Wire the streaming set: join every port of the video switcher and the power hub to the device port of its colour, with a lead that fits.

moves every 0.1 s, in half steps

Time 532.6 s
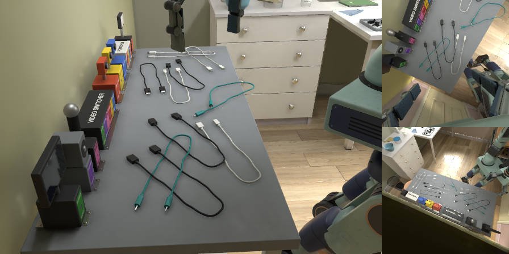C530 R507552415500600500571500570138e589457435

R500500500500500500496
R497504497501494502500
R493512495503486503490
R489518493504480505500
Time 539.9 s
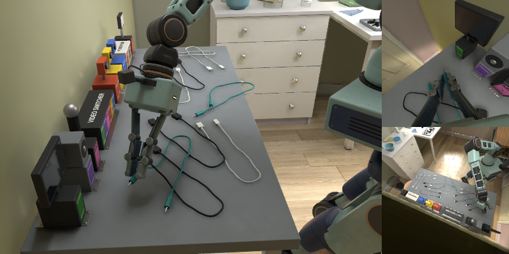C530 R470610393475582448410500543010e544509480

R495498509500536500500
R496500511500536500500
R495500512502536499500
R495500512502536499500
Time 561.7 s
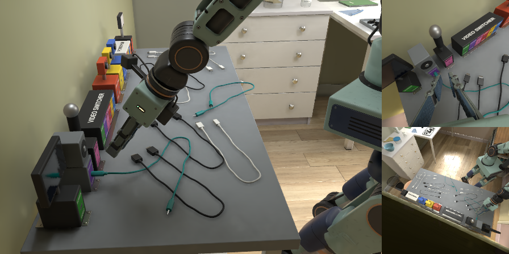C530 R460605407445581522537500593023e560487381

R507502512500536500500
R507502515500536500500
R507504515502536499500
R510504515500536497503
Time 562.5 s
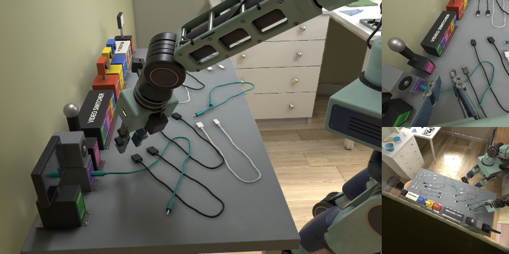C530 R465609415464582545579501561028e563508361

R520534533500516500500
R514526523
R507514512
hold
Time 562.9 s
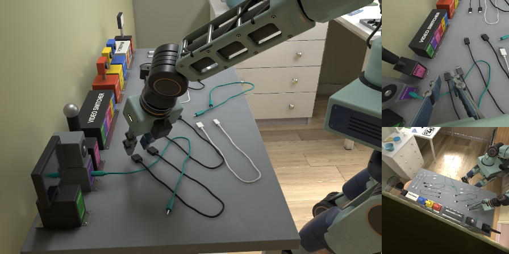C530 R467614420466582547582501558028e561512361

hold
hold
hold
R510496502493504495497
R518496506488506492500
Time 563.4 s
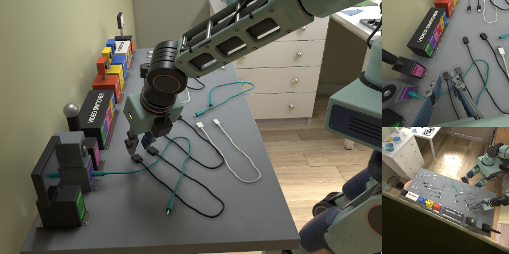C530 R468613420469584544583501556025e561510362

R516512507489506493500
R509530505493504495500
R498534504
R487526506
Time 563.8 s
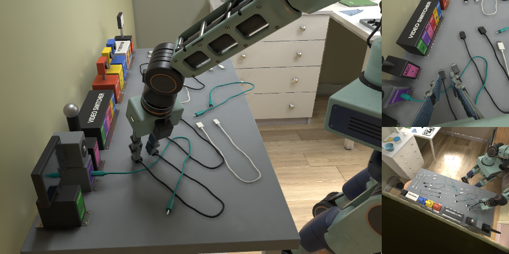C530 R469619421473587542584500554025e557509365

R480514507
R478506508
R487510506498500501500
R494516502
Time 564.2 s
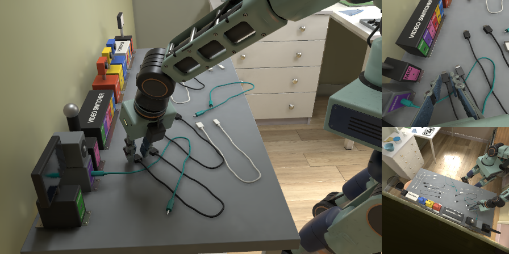C530 R466621423472587541584501554025e554512367

R499512498
hold
hold
R501500502500500500492
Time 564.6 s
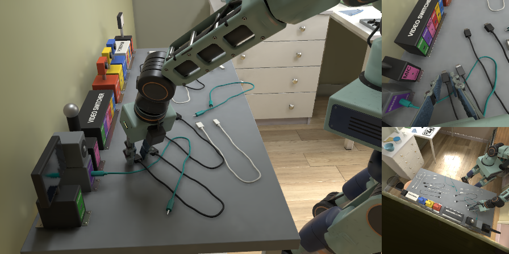C530 R466622422472587541584501554025e553512367

hold
hold
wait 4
R500504500
R500508500
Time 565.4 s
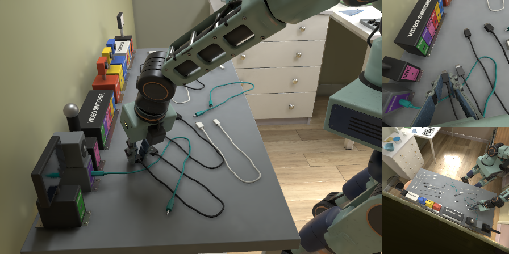C530 R466622422472587541584501554019e553512367

R500512500
R500514500
hold
R500512500499500498491
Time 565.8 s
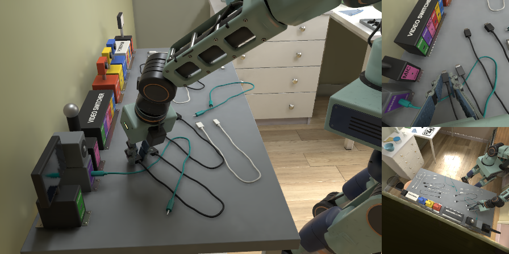C530 R466623422472586541584501555019e553513367

R500510500499500498491
R500508500499500498491
hold
hold
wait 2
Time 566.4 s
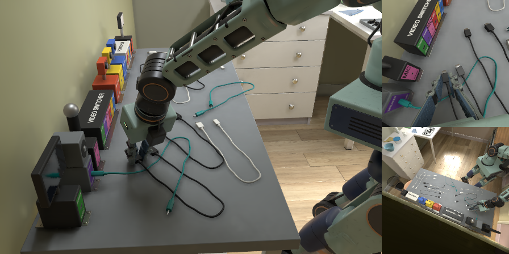C530 R466623422472587541584501555018e553513367

R500490500
R500470500
R499440498500498500500
R499420493500494500500
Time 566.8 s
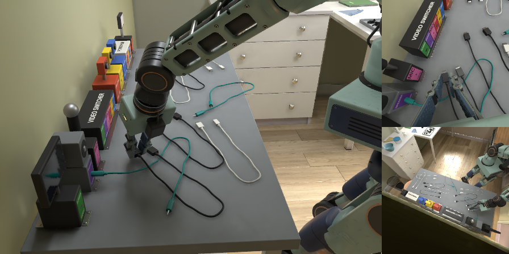C530 R466618422472587541584501555018e555508368

R498428476501484502500
R498448457503474500500
R499474449504468502500
R496492446503464503500
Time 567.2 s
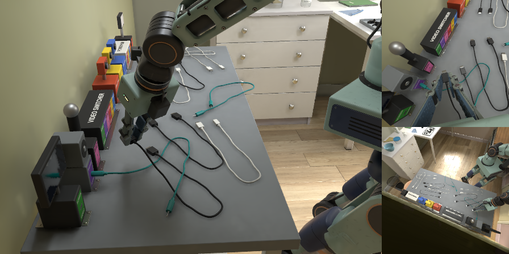C530 R465604414464586536572501569018e563498368

R496500446503464503500
R496500446501464502500
R496502446501464502500
R498500447501464502500
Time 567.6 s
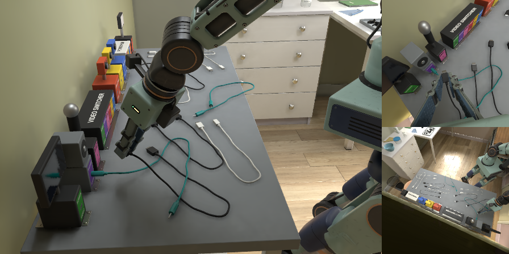C530 R465604403454585527551501586018e566492371

R496500446500464503500
R496500446500464503500
R498502447500464503500
R498500444500464503500
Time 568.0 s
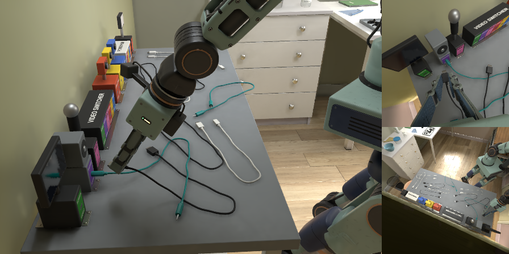C530 R464604391446583514526501597018e566486377

R496504446500464503500
R492510450500466503500
R484528459500472503500
R474546469500480503500
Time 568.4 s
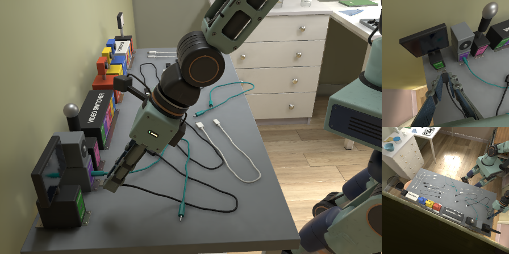C530 R462607380443582501502500600018e561484384

R472554485498490501500
R472544495
R479526499
R487510500
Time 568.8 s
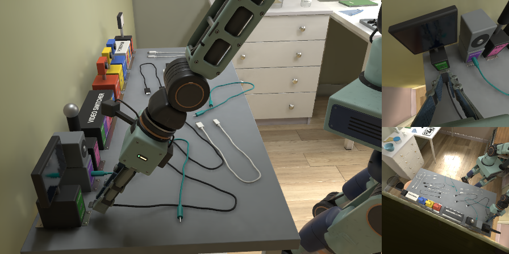C530 R456616378442582498497501600018e552491386

R494500499
hold
hold
hold
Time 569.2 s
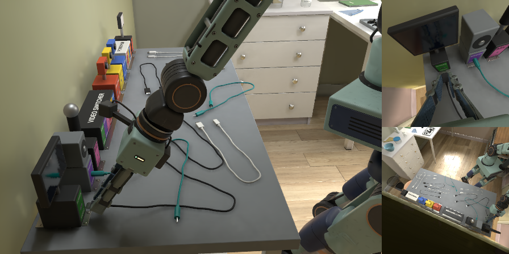C530 R456616378442582498497501600018e552491386

hold
hold
R494500499501498492500
R489498499500496484500
R487496500
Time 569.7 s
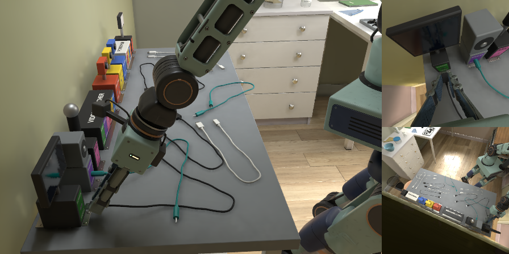C530 R454616378447585497496501600018e550492388

R489498499499500496500
R490500498
R490500501
R486502502
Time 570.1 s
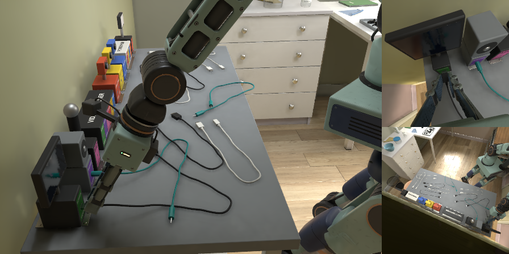C530 R453616377449586497496501600018e548492389

R480502501
R476502499
R472502500
R472504500
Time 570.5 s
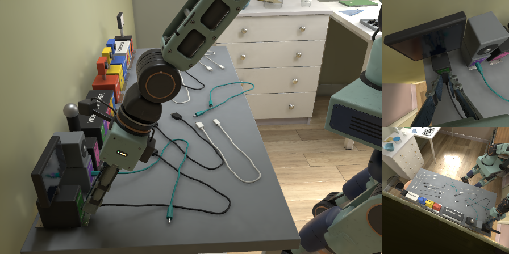C530 R452616377451587497496501600018e547493389

hold
hold
R474504500
hold
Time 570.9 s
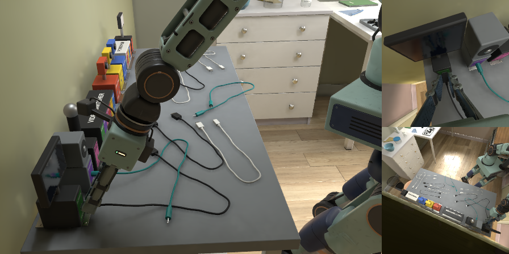C530 R451616377451587497496501600018e547494389

hold
hold
hold
hold
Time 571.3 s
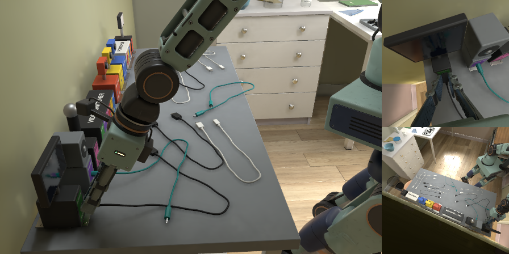C530 R451616377451587497496501600018e547494389

hold
hold
R476502502
R472502500
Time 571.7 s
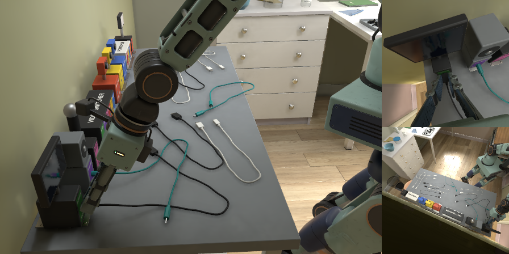C530 R451616377451587497496501600018e547494389

hold
R472504500499500506500
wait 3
R469504500
R463504499
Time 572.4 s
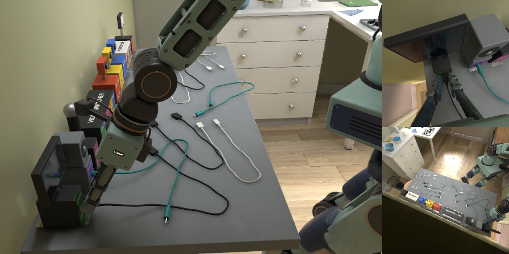C530 R451616377451587497495501600018e547494389

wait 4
R463504499
hold
hold
R459506500
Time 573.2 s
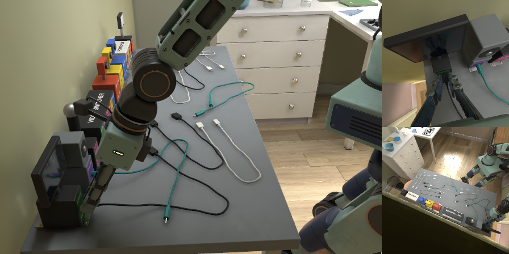C530 R451616377452588497495501600018e546494390

R455506499
R455504499
R455502499
hold
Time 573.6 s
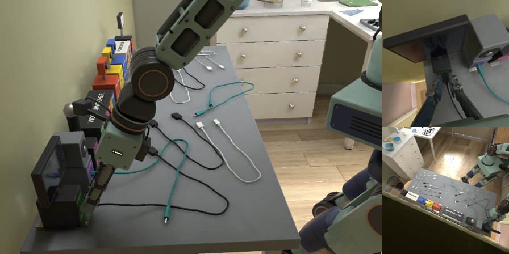C530 R451616377453588497495501600018e546494390

R455504499
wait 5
R453504497
R449504495
R449504498
R450504503
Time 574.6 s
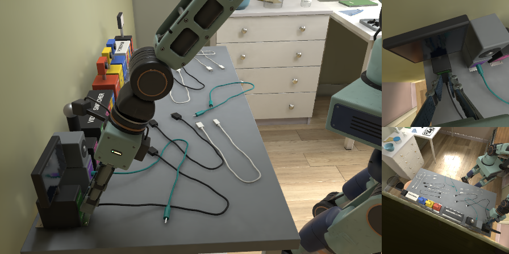C530 R451616377453588497495501600018e546495390

R449504501
R450504500
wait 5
R449506498
R449508498
R449504498
R449500498
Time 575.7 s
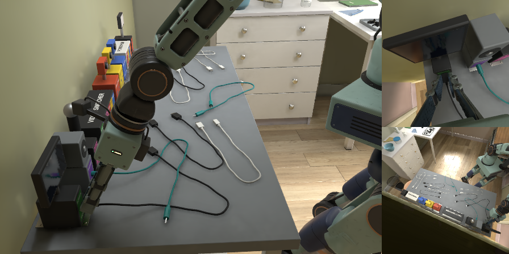C530 R451616377453588497495501600018e546495390

hold
R449504498
hold
hold
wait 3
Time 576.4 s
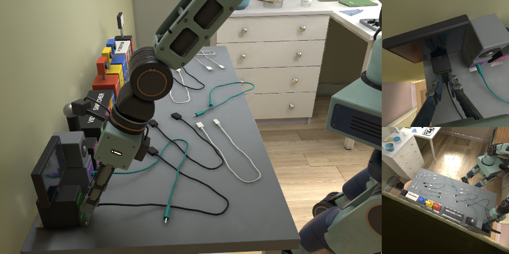C530 R451616377453588497495501600018e546495390

R474504500
R496504501499502511510
R501502502499500508504
hold
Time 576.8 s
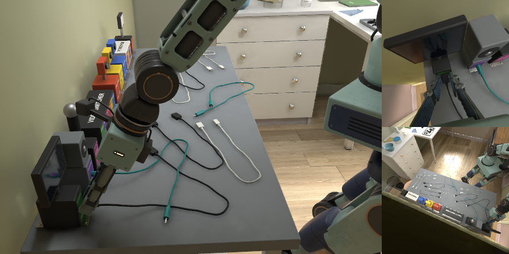C530 R450616377450586497496501600025e547493389

hold
hold
hold
R500502500500500500478
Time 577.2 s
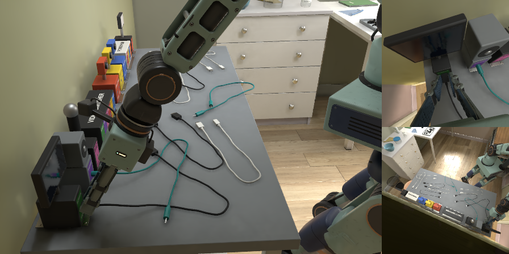C530 R451616377449586497495501600022e547493389

hold
hold
hold
R497500500
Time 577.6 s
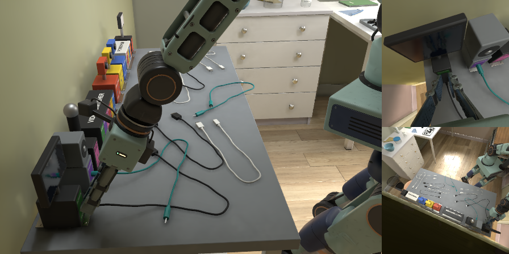C530 R451616377449586496495501600018e547493389

R492500499
R484500500
R479500499
R476502499
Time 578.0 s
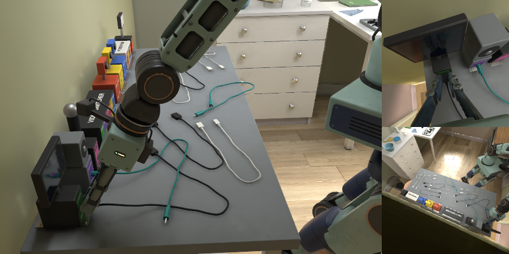C530 R451616377450586497495501600018e547494389

R476502499500500503500
hold
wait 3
R487502500
R501502502
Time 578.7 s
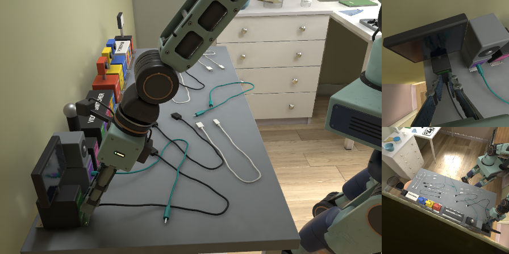C530 R451616377450587497496501600018e547494389

R517502502
R528502503
R533500502
R535500502
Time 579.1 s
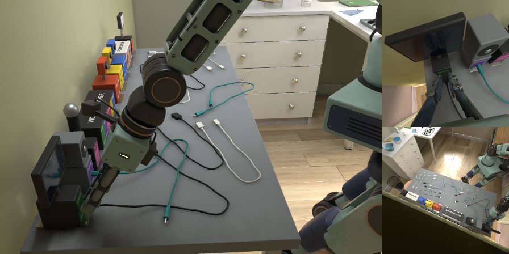C530 R451616377446584496495502600018e548492389

R537500503
hold
hold
hold
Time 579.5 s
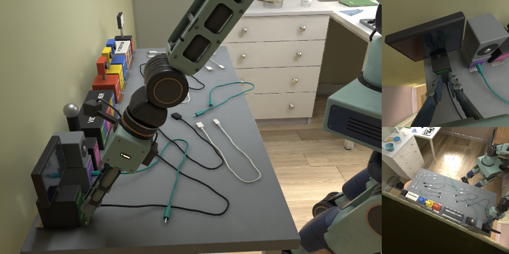C530 R451616377446584496495502600018e548492389

hold
hold
hold
hold
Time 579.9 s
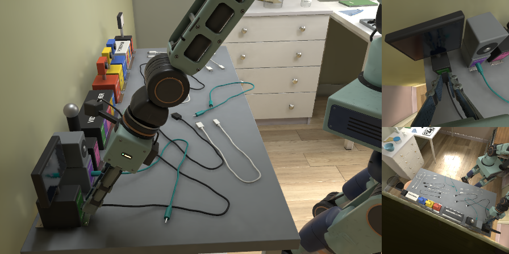C530 R452616377446584496495502600018e549492389

hold
hold
hold
hold
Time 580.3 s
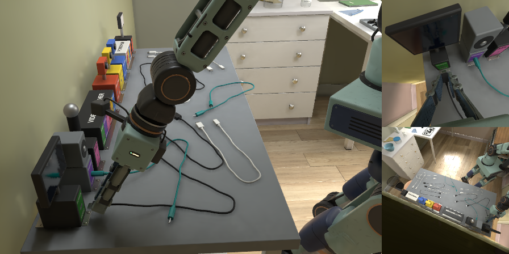C530 R456616378449586497495501600018e550491389

hold
hold
R507498499
R513498497501500502500
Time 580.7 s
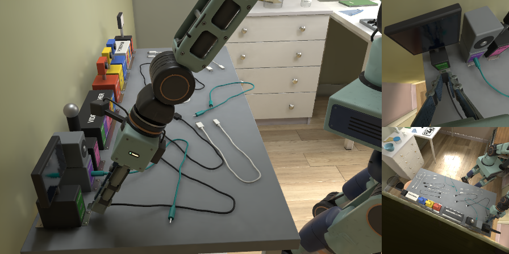C530 R456616378449586497495501600018e550490389

R513498497
R510498497
R502498499
R494498499
